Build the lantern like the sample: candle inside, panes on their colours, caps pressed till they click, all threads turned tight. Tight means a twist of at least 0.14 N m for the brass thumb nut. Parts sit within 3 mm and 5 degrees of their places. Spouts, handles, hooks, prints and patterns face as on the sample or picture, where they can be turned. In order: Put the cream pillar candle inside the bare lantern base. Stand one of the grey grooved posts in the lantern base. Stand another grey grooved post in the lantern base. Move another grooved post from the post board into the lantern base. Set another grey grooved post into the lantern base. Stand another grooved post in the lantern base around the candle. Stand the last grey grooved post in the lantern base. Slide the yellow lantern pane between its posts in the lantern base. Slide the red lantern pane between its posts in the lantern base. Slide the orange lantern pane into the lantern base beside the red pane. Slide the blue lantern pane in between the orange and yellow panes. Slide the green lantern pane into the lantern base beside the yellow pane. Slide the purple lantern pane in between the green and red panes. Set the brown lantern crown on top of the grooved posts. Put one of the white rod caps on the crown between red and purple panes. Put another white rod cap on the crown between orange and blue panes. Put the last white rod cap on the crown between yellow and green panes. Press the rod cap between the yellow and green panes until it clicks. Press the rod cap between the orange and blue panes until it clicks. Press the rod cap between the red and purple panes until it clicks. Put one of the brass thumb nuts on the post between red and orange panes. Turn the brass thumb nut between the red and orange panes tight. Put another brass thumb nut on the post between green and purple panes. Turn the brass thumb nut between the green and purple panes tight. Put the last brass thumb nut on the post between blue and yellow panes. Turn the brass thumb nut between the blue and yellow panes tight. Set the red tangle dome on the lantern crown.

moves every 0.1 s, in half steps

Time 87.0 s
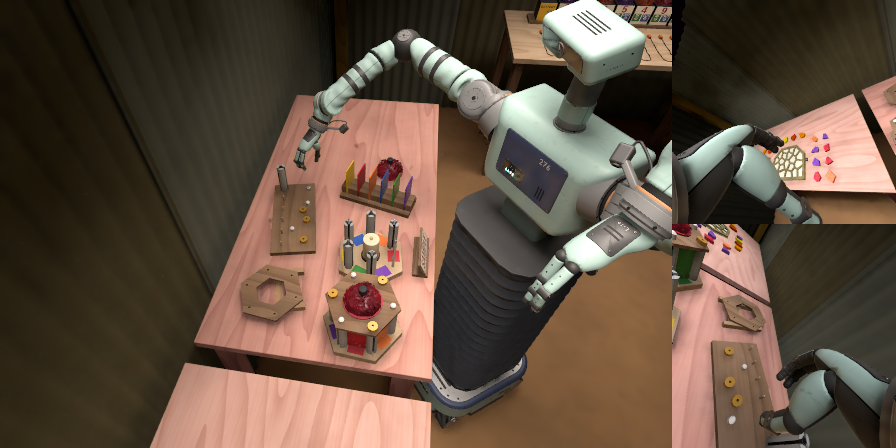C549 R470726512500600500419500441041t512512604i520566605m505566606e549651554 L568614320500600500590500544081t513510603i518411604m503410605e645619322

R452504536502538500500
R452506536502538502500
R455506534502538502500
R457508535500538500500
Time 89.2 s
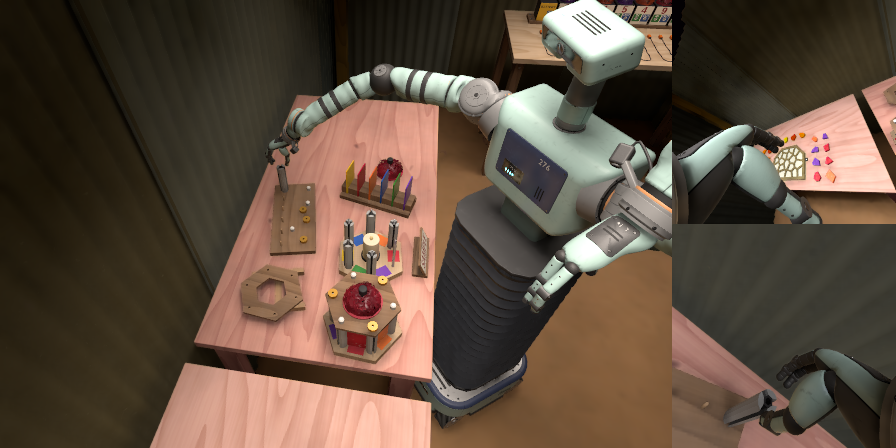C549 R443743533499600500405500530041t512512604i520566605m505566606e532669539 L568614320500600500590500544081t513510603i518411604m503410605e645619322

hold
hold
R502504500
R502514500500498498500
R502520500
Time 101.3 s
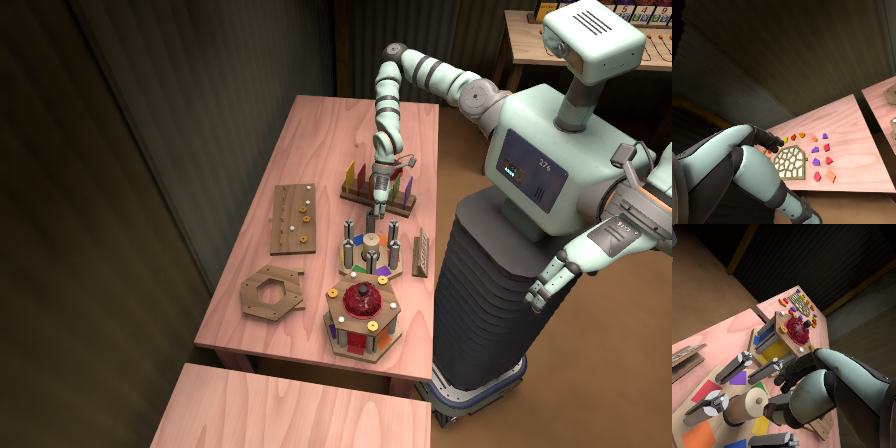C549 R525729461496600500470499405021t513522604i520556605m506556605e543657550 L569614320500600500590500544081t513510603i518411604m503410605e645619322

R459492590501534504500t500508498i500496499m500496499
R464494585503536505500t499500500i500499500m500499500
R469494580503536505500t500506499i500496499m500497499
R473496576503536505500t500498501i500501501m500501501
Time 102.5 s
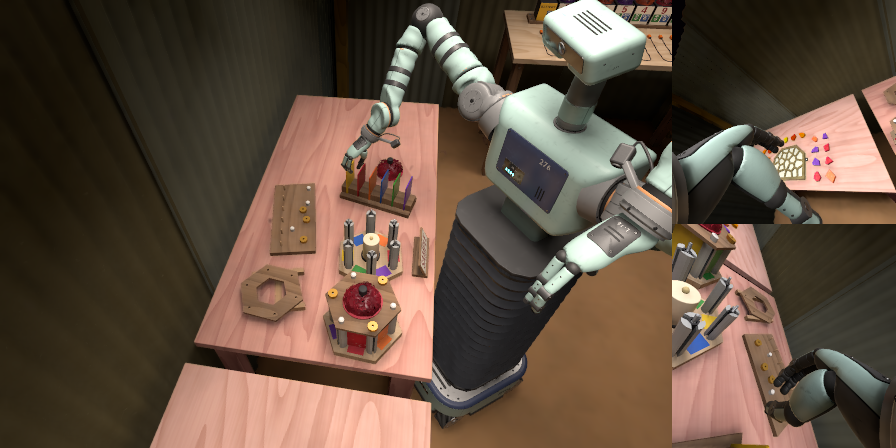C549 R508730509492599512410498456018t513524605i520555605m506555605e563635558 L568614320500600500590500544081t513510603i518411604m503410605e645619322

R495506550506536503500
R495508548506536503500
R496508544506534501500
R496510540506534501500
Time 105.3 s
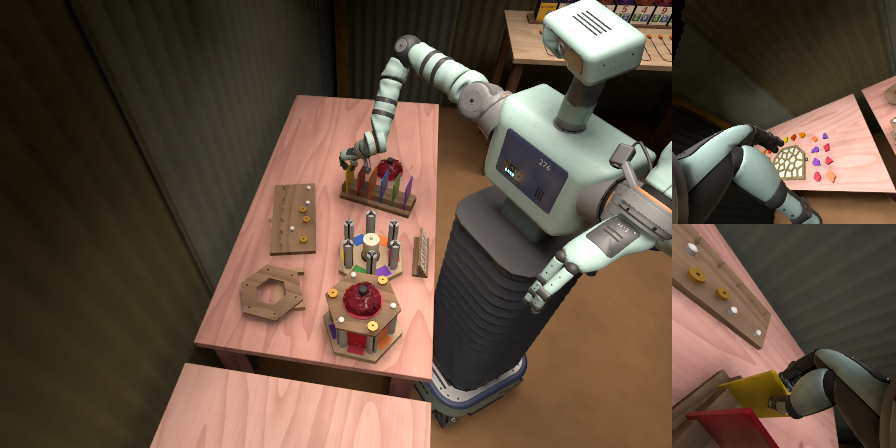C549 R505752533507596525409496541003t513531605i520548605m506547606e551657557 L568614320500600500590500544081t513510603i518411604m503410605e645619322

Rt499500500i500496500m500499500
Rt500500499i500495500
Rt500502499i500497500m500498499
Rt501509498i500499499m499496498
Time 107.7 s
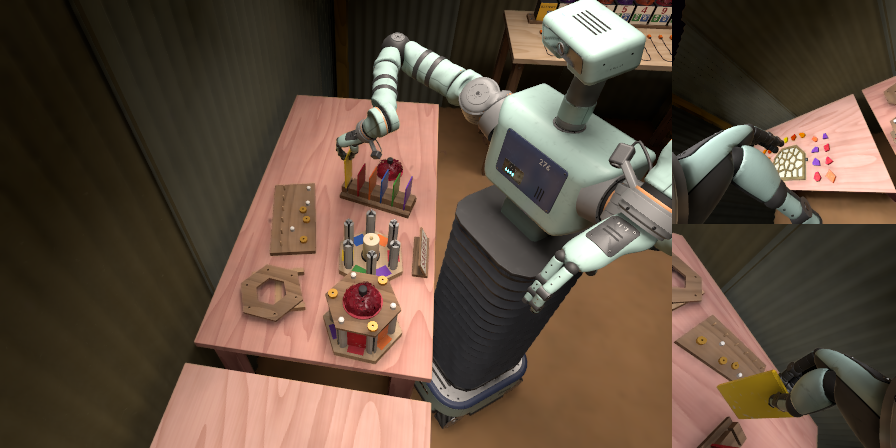C549 R503705490502597526403495524000t513533605i520546605m505546606e541651548 L568614320500600500590500544081t513510603i518411604m503410605e645619322

R499496396502488500500e424540418
R497500396500486502500
R499508396500484502500
R501518400500482502500
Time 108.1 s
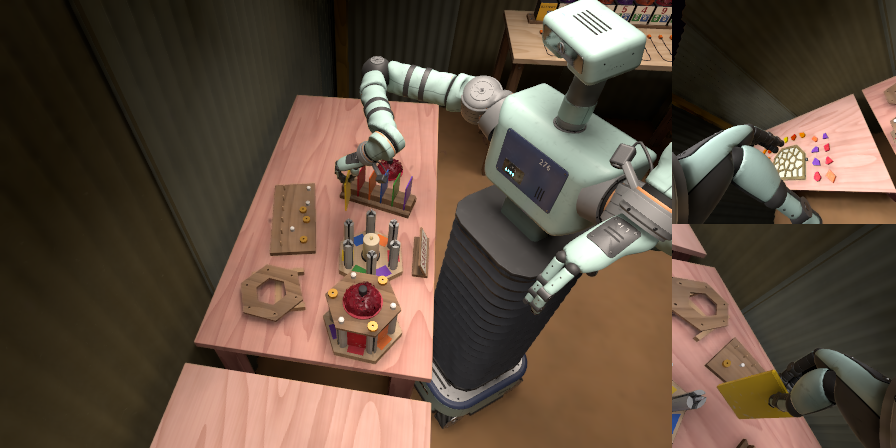C549 R502706466498596527401495513000t513533605i520546605m505546606e526658529 L568614320500600500590500544081t513510603i518411604m503410605e645618322

R501530409500482502500
R501542433498484502500
R501550464498488502500e496564477
R502544488498492500500i498493497m500492496e503552493
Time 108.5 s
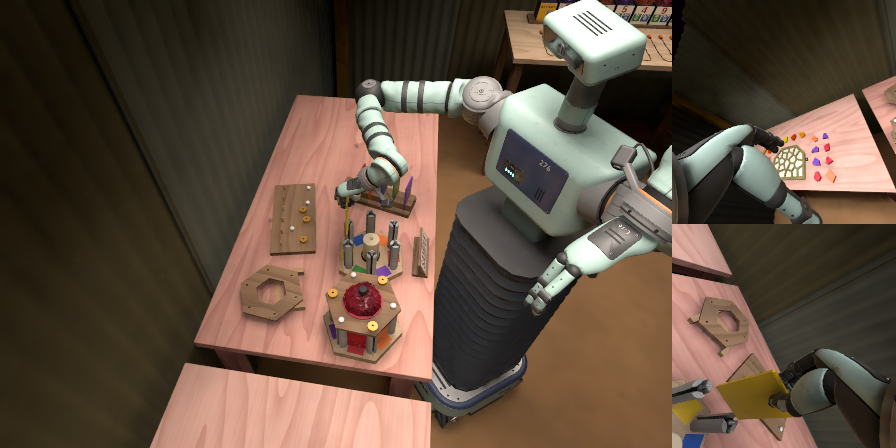C549 R501715453495596527400494504000t513533605i520546605m505546606e521668516 L568614320500600500590500544081t513510603i518411604m503410605e645619322

R504532501e504532501
R501516504
hold
hold
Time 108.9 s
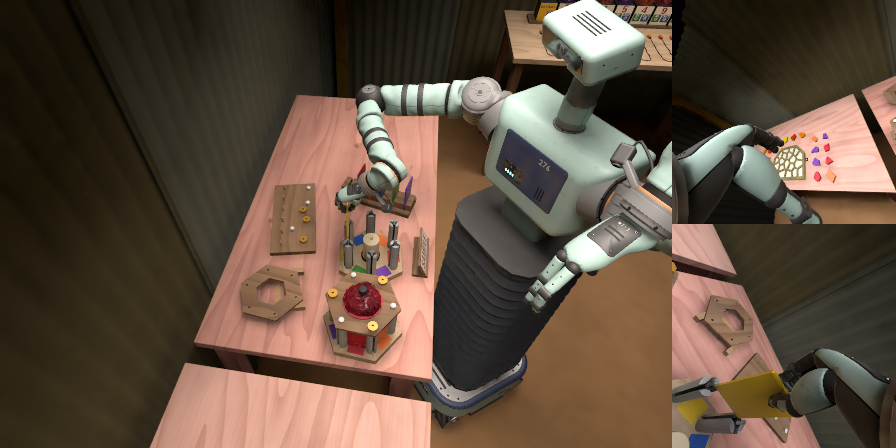C549 R502720453495596526400494502000t513533605i520545605m507545606e521673516 L569614320500600500590500544081t513510603i518411604m503410605e645619322

hold
R502498500
R502502502504500501500
R503506505506500501500
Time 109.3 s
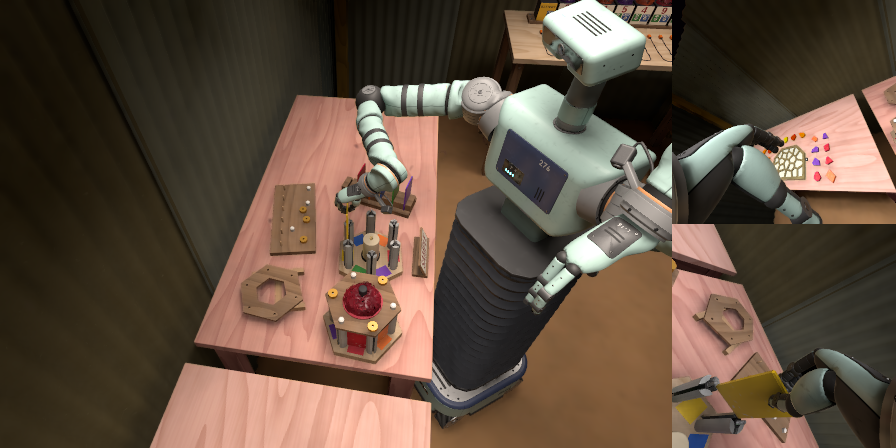C549 R501720453495596527400494502000t513533605i520545605m507545606e521673515 L568614320500600500590500544081t513510603i518411604m503410605e645619322

R504504503
R502502500
R502504500
R502506502
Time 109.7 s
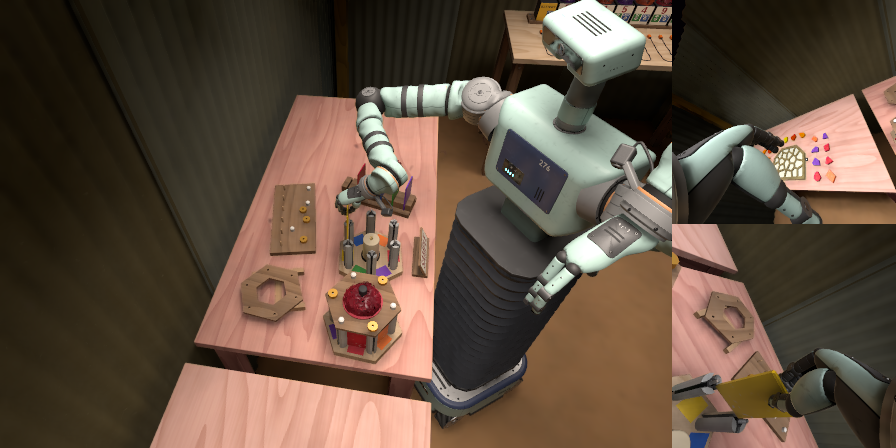C549 R502722453495596529400494502000t513533605i520545605m507545606e521674515 L568614320500600500590500544081t513510603i518411604m503410605e645619322

R502506502
R502506502
R502506502
R502506502
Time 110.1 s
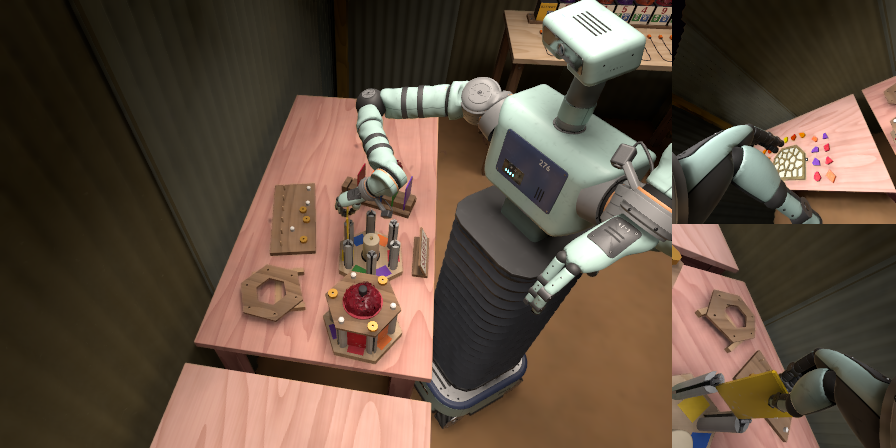C549 R502724454495596529400494502000t513533605i520545605m507545606e521675515 L569614320500600500590500544081t513510603i518411604m503410605e645619322

hold
hold
R504510501
R504524501
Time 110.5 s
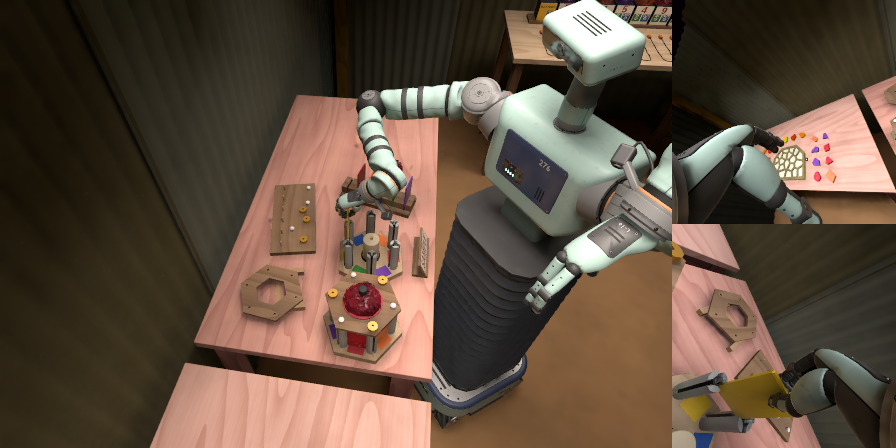C549 R502726453495596529400494502000t513533605i520545605m507545606e522676515 L569614320500600500590500544081t513510603i518411604m503410605e645619322

R502538502500500502500
R502552502
R502570502
R502580502
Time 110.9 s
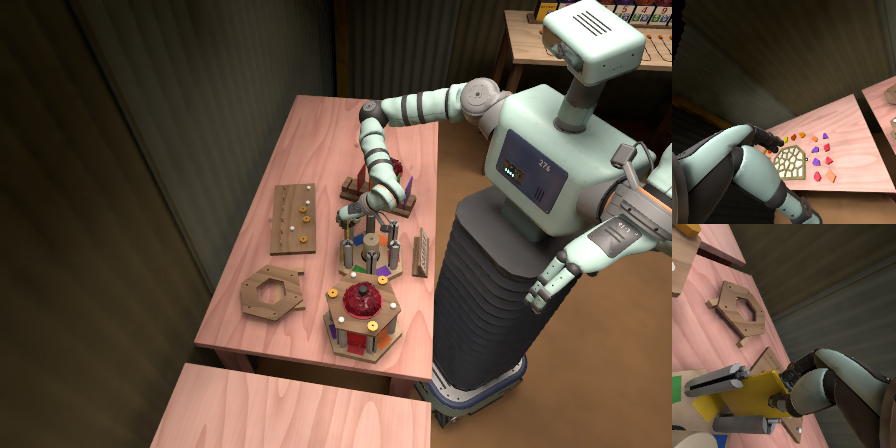C549 R502740454494596529400493502000t513533605i520545605m507545606e524684514 L569614320500600500590500544081t513510603i518411604m503410605e645619322

R502570502500500502500
R504550501t502513496i499495498m498492496
R504530501
R502516502500500500500
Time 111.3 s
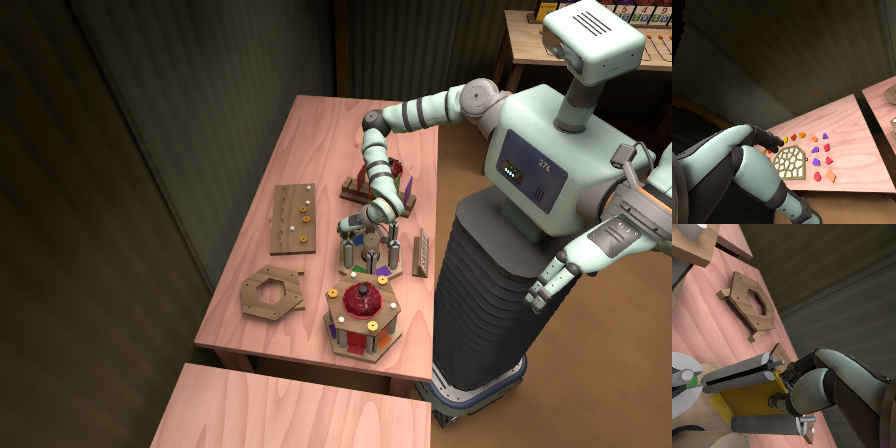C549 R502750453494596529400493502000t513533605i520546605m506545606e526691513 L568614320500600500590500544081t513510603i518411604m503410605e645619322

R502506502
R502500502
hold
hold
R500498502
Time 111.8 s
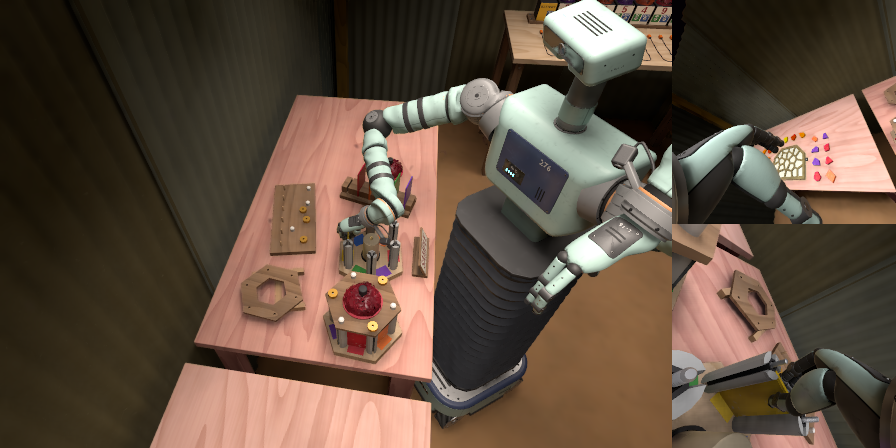C549 R502751453494595529400493502000t513533605i520546605m505545606e526692513 L569614320500600500590500544081t513510603i518411604m503410605e645619322

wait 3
Rt501511496i499496498m499494496
Rt500505499i499498500m500497499
Rt500499500i500501500m500501500
R502498502t500499500i500501500
Rt500498500i500502500m500502500
Rt500498500i500503500m500502500
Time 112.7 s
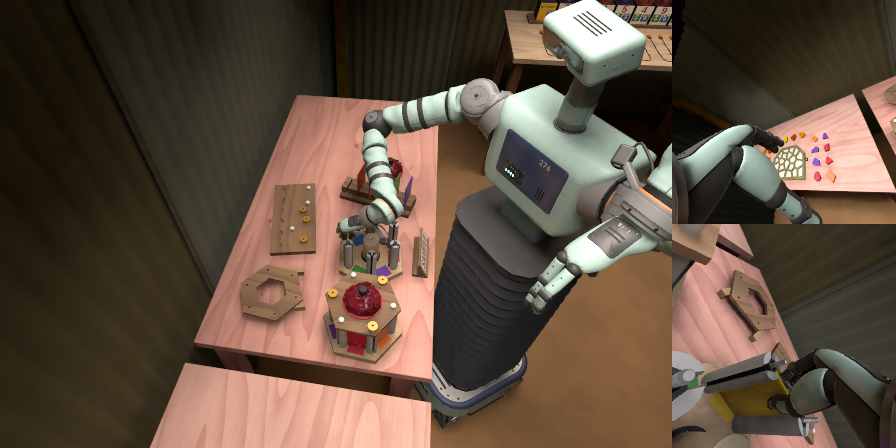C549 R502751453494595529400493502003t513531605i520547605m505546606e526692513 L569614320500600500590500544081t513510603i518411604m503410605e645619322

Rt500495500i500505500m500505500
Rt500493499i500507500m500508500
Ri500505500
Rt500497499
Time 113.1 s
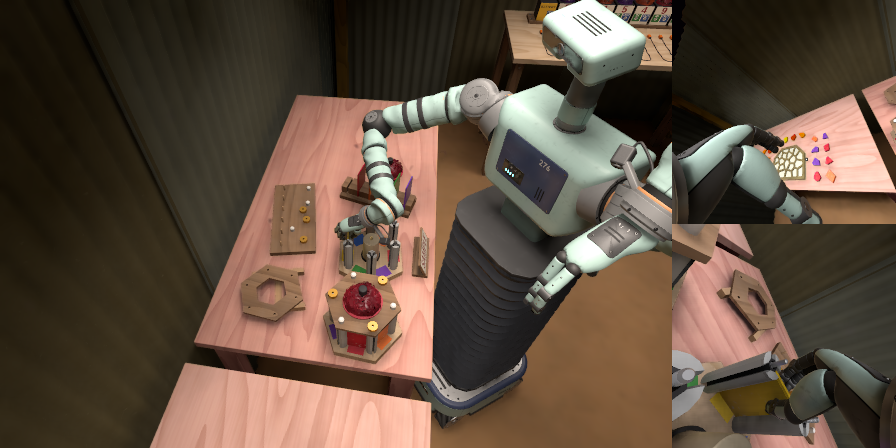C549 R502751454494595529400493502016t513525605i520553605m505554606e526692513 L568614320500600500590500544081t513510603i518411604m503410605e645619322

Rt500499500i500501500
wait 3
R502498500
hold
R502498502
R502490502
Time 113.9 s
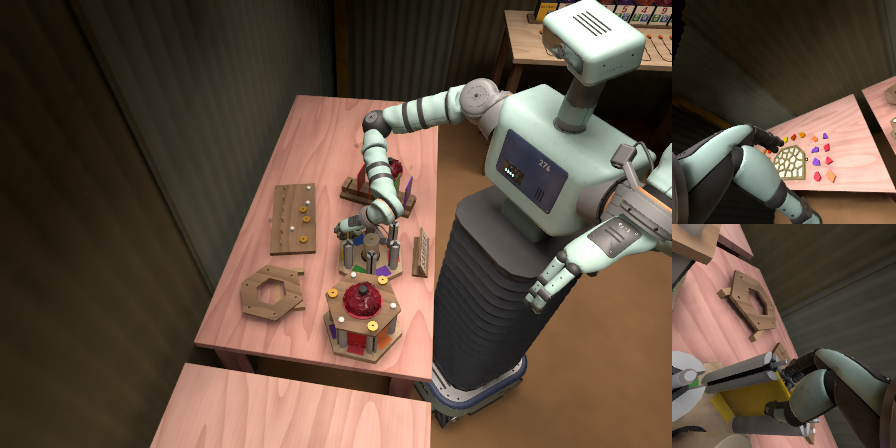C549 R502751453494595529400493502019t513524605i520554605m505555606e526692513 L569614320500600500590500544081t513510603i518411604m503410605e645619322

R502476502
R502456502
R502442502
R502446500
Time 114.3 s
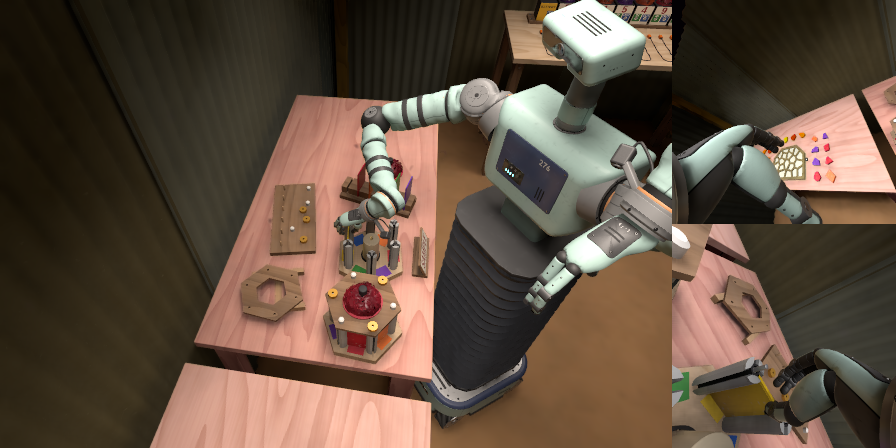C549 R502743454494596529400493502019t513524605i520554605m505555606e525688514 L568614320500600500590500544081t513510603i518411604m503410605e645619322

R502460500496498499500t500499500i500502500m500501500
R501466494490490498500t500493500i500507500m500506500
R501466484483484495500t500489500i500511500m500510500
R499476471479480492500
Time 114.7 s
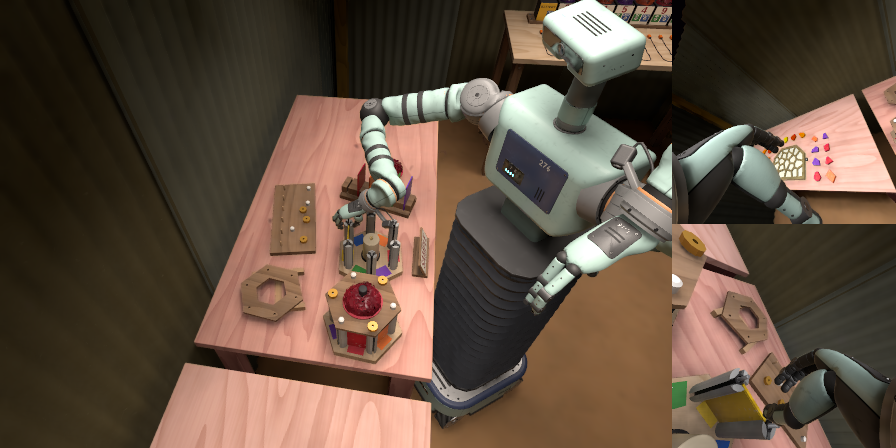C549 R502736452494597524400494498025t513520605i520558605m506558606e525684518 L569614320500600500590500544081t513510603i518411604m503410605e645619322

R499490463477478492500
R500506469475478491500
R500522480477478492500
R500530492485484493500
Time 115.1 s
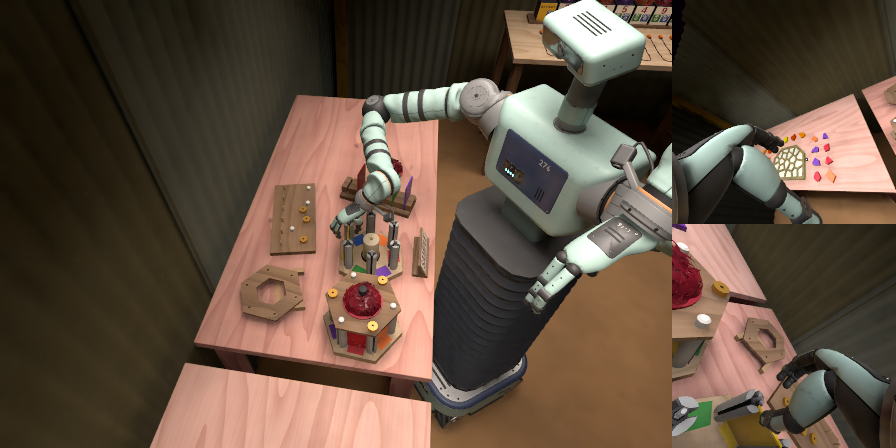C549 R501736444498600506402499482040t513513605i520565605m506565606e527685522 L568614320500600500590500544081t513510603i518411604m503410605e645619322

R500530500491492496500
R502528502
R504524503
R504522503
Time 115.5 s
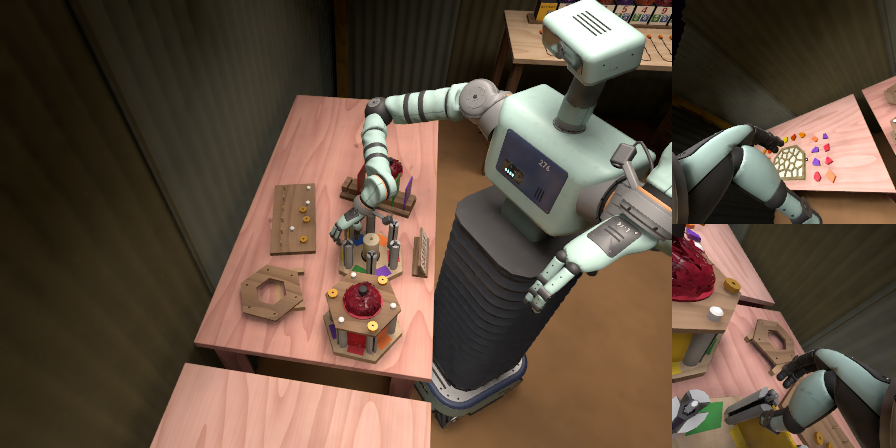C549 R501743444500600500403500477040t513513605i520566605m506565606e529688523 L568614320500600500590500544081t513510603i518411604m503410605e645619322

R502520500t500503500i500499500m500497499
R502520500t500506500i500495500m500494499
R502520502
R502512502t500505500i500495500m500495500
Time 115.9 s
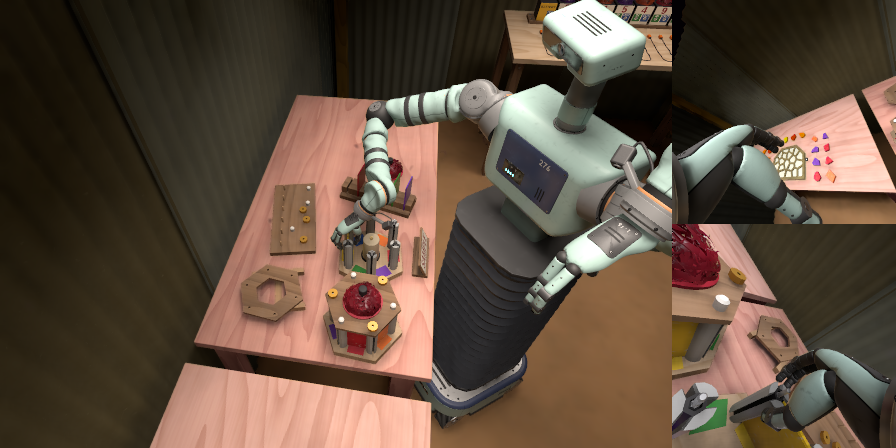C549 R501748444500600500403500477032t513517605i520562605m506561605e530691523 L568614320500600500590500544081t513510603i518411604m503410605e645619322

Rt500505500i500495500m500496500
Rt500500499i500496500m500496500
Rt500499500i500495500m500495500
Ri500495500m500501500
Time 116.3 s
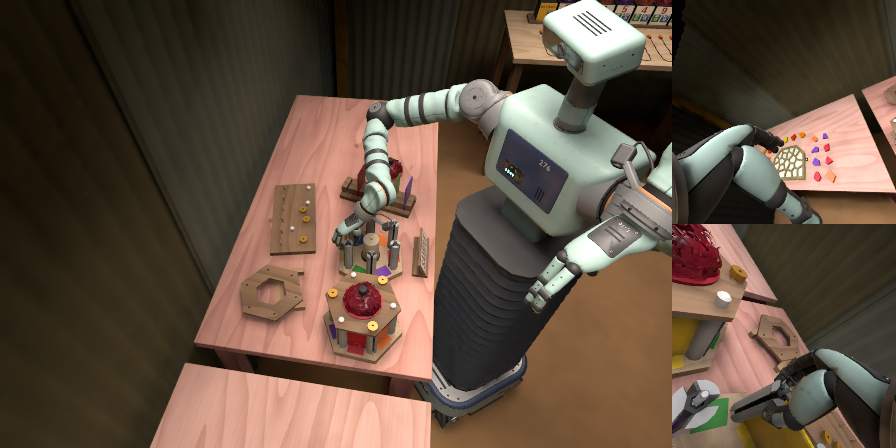C549 R501749444500600500403500477027t513518604i520557605m506557605e530691523 L569614320500600500590500544081t513510603i518411604m503410605e645619322

Ri500495500m500501500
Rt500506499i500499499m500498499
Rt501511498i499498499m500495499
Rt501508498i499499499m500496499
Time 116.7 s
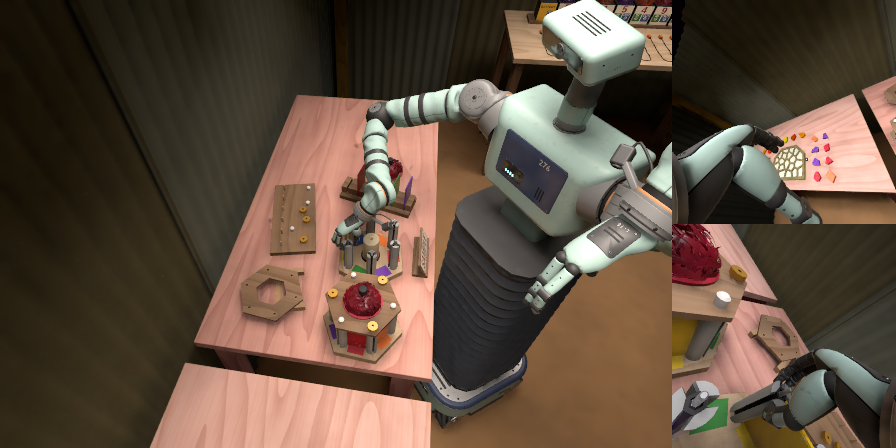C549 R501749444500600500403500477025t513519604i520556605m506557605e530691523 L568614320500600500590500544081t513510603i518411604m503410605e645619322

Ri499497499
R502498500500502500500t501509498i499495499m500495498
R502498500500508500500
R502498502500514500500
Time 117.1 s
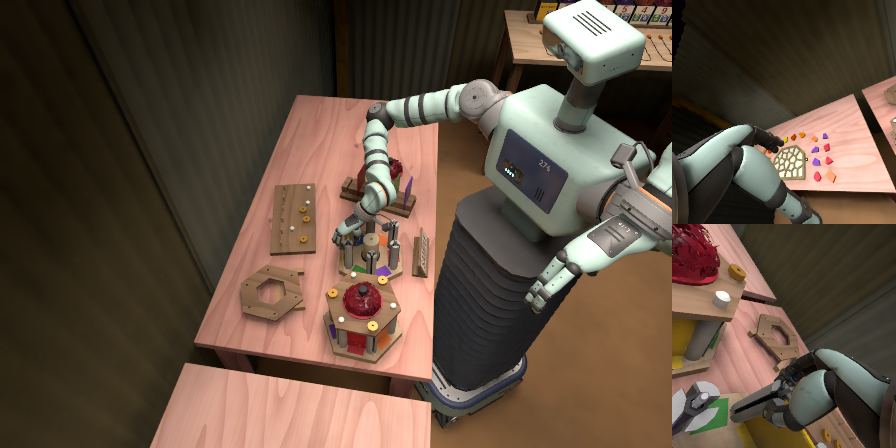C549 R501749444500600500402500479024t513519604i520556605m506556605e530692522 L568614320500600500590500544081t513510603i518411604m503410605e645619322

R502498500500516500500i500496499
R502496500500512500500
R502496502500506500500
hold
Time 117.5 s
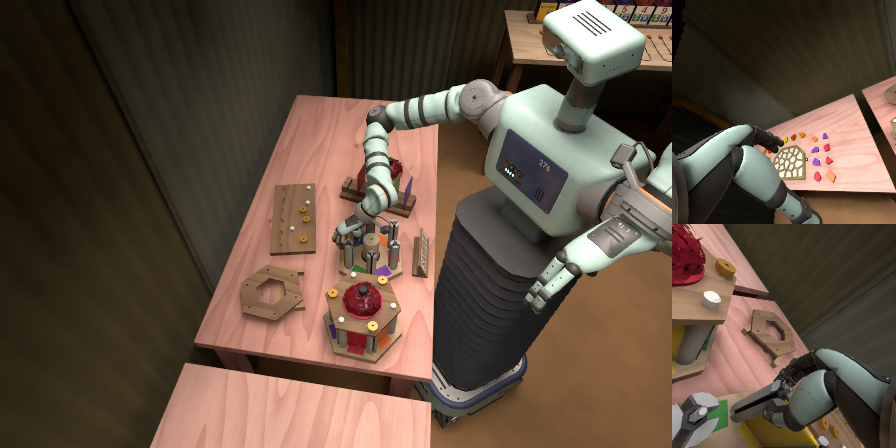C549 R501749444500600500401500488024t513519604i520556605m506556605e530693521 L568614320500600500590500544081t513510603i518411604m503410605e645619322

hold
Rt500506499i499498499m500497499
Rt500501500i500499500m500499500
Rt500499500i500501500m500501500
Rt500498500i500502500m500502500
Rt500498500i500502500m500502500
